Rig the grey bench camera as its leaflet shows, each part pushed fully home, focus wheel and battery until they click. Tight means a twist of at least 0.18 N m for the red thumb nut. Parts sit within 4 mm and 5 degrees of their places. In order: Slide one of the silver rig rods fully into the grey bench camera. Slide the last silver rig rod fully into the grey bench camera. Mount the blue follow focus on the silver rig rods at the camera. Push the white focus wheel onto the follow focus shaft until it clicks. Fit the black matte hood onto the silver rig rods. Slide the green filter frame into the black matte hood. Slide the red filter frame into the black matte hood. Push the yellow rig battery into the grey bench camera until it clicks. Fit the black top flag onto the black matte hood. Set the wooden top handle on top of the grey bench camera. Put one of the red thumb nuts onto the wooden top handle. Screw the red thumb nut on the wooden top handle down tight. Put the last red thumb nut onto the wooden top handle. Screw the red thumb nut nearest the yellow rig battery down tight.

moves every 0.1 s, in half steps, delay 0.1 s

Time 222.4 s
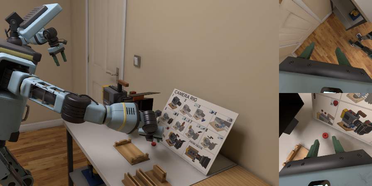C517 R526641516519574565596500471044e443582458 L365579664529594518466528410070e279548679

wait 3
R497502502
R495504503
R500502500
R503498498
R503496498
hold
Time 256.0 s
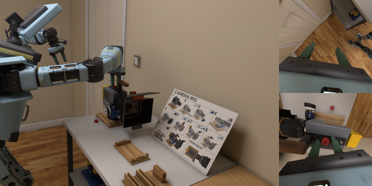C517 R468598597500600500414500551037e447559524 L365579664529594518466528410070e279549679

hold
hold
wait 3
R500502500
hold
hold
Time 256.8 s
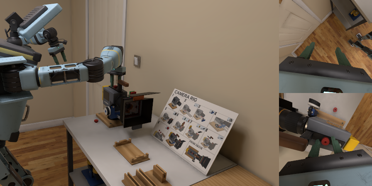C517 R468598597500600500409500542037e447559524 L365579664529594518466528410070e279549679

hold
R500500500500500500463
hold
hold
hold
R500500500500524500500
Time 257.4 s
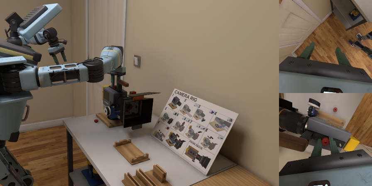C517 R468598597500600500409500542025e447559524 L365579664529594518466528410070e279549679

R500500500500570500500
R500500500500600500500
R500500500500608500500
R500500500500610500500
R500498500500612500500
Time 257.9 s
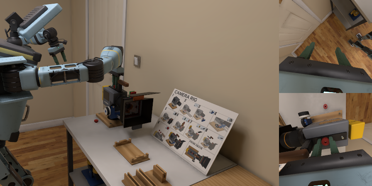C517 R468598597500600500453500588025e447559524 L365579664529594518466528410070e279549679

R500498500500610500500
R500498500500610500500
R500498500500610500500
R500498500500610500500
R500498500500610500500
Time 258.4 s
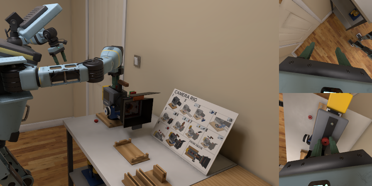C517 R468599597500600500553500585025e447559524 L365579664529594518466528410070e279549679

R499498498500610500500
R499498498500610500500
R499498498500610500500e500492500
R499498498500610500500
R499498498500610500500
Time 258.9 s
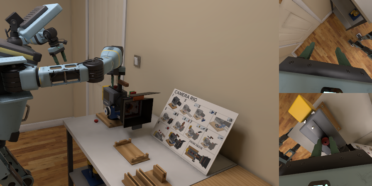C517 R468599597500600501600500497025e447559524 L366579664529594518466528410070e279548679

R499498498500610500500
R499498498500610500500
R499498498498610501500
R499498498498610501500
R499498498500612500500
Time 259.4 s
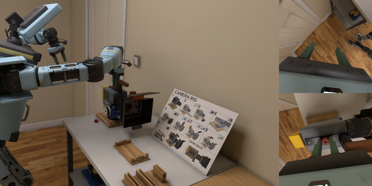C517 R468599597500600500549501413025e447558524 L366579664528594518466528410070e279548679

R499498498499610498500
R499498498499610498500
R499498498500610500500
R499498498500610500500
R499498498500610500500
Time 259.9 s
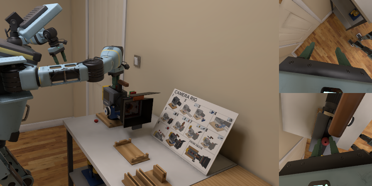C517 R468599597500600500449500414025e447558524 L366579664529594518466528410070e279548679

R500498500500610500500
R500498500500610500500
R500498500500586500500e500490500
R500498500500542500500
hold
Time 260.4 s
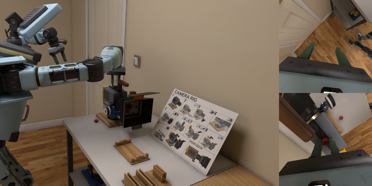C517 R468599597500600500400500494025e447558524 L365579664529594518466528410070e279549679

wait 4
R500496500
hold
hold
R500496500500500500512
hold
hold
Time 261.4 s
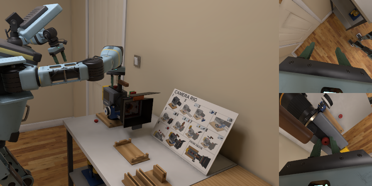C517 R468598597500600500400500499035e447557524 L365579664529594518466528410070e279549679

hold
R500502500498474501500
R500500500500430500500
R498500501500400500500
R500500500500392500500
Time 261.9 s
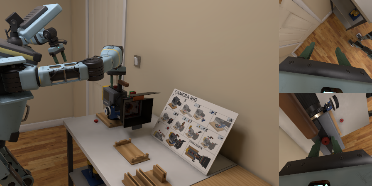C517 R468598597500600500406500465037e447557524 L365579664528594518466528410070e279549679

R500500500500390500500
R500500500500390500500
R500500500500390500500
R500500500500390500500
R500500500500390500500
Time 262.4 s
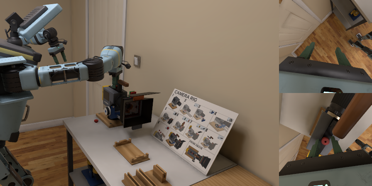C517 R468598597500600500483500401037e447558524 L365579664529594518466528410070e279549679

R500500500500390500500
R500500500500390500500
R500500500500390500500
R500500500500390500500
R500500500500390500500
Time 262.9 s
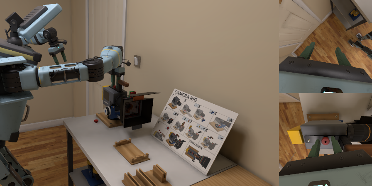C517 R468598597500600500576500436037e447558524 L365579664529594518466528410070e279549679

R500500500500390500500
R500500500500390500500
R500500500500390500500
R500500500500390500500
R500500500498390501500
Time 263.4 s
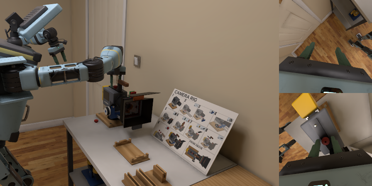C517 R468598597500600500594500533037e447558524 L365579664529594518466528410070e279549679

R500500500498390501500
R500500500500390500500
R500500500501390502500
R500500500501390502500
R500500500500390500500
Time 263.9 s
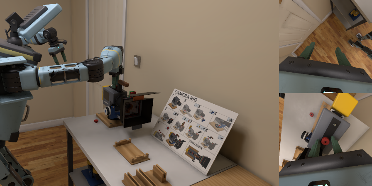C517 R468598597499600500519500598037e447559524 L365579664529594518466528410070e279549679

R500500500500390500500
R500500500500390500500
R500500500500390500500
R500500500500390500500
R500500500500414500500
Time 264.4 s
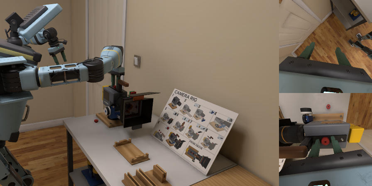C517 R468598597500600500425500566037e447559524 L365579664529594518466528410070e279549679

R500500500500460500500
R500500500500490500500
hold
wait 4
R500502500
hold
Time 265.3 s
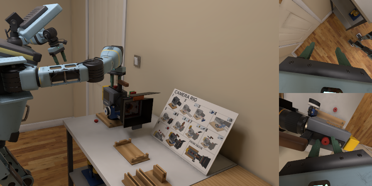C517 R468598597500600500409500542037e447559524 L365579664529594518466528410070e279549679

hold
hold
R500500500500500500463
hold
hold
hold
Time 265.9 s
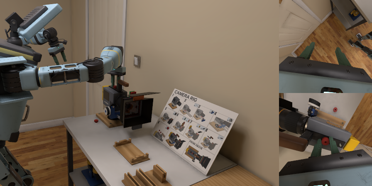C517 R468598597500600500409500542025e448559524 L365579664529594518466528410070e279549679

R500500500500524500500
R500500500500568500500
R500500500500600500500
R500498500500610500500
R500498500500610500500
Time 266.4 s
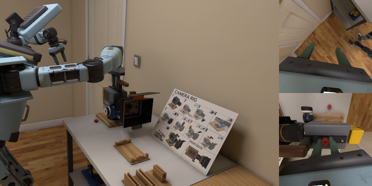C517 R468598597500600500436500577025e447559524 L365579664529594518466528410070e279549679

R500498500500610500500
R500498500500610500500
R500498500500610500500
R500498500500610500500
R500498500500610500500
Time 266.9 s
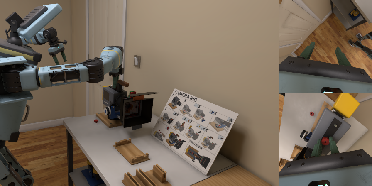C517 R468599597500600500534500594025e448559524 L365579664529594518466528410070e279549679

R500498500500610500500
R500498500500610500500
R499498498500610500500e500492500
R499498498500610500500
R499498498500610500500
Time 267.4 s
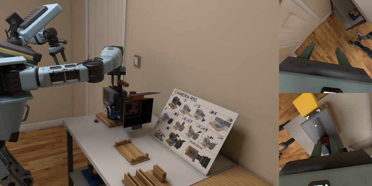C517 R468599597500600500598500518025e447559524 L365579664529594518466528410070e279549679

R500498500500610500500
R500498500500610500500
R499498498500610500500
R499498498500610500500
R499498498498610501500
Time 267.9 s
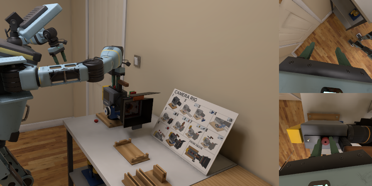C517 R468599597500600501565501424025e447559524 L365579664529594518466528410070e279548679

R499498498498610501500
R500498500500610500500
R499498498499610498500
R499498498499610498500
R499498498500610500500
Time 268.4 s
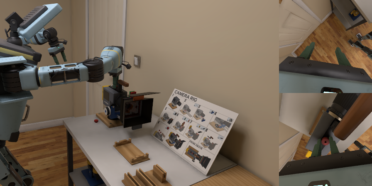C517 R468599597500600500468500405025e447559524 L365579664529594518466528410070e279548679

R500498500500610500500
R500498500500610500500
R500498500500610500500
R500498500500586500500e499490498
R500498500500540500500
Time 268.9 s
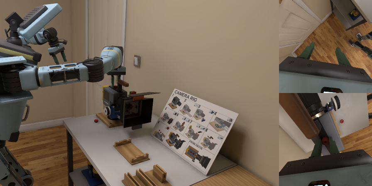C517 R468599597500600500402500480025e447559524 L365579664529594518466528410070e279548679

R500498500500510500500
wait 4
R500496500
hold
hold
R500496500500500500512
hold
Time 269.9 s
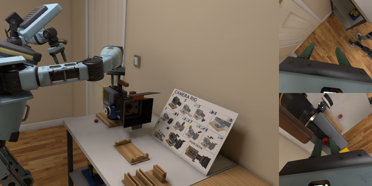C517 R468599597500600500400500498025e447557524 L365579664529594518466528410070e279548679

hold
hold
R500500500500476500500
R499500498500434500500
R499500498500406500500
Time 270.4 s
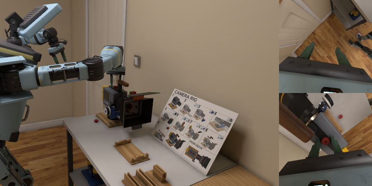C517 R468598597500600500400500491037e447557524 L365579664529594518466528410070e279548679

R500500500500398500500
R500500500500396500500
R500500500500396500500
R500500500500396500500
R500500500500396500500
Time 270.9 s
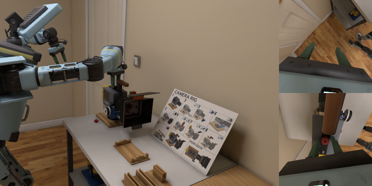C517 R468598597500600500448500414037e447558524 L365579664529594518466528410070e279548679

R500500500500398500500
R500500500500398500500
R500500500500396500500
R500500500500396500500
R500500500500396500500
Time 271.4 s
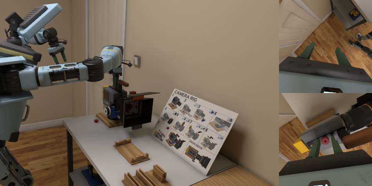C517 R468598597500600500542501409037e447558524 L365579664529594518466528410070e279548679

R500500500500396500500
R500500500500398500500
R500500500500398500500
R500500500500396500500
R500500500500396500500
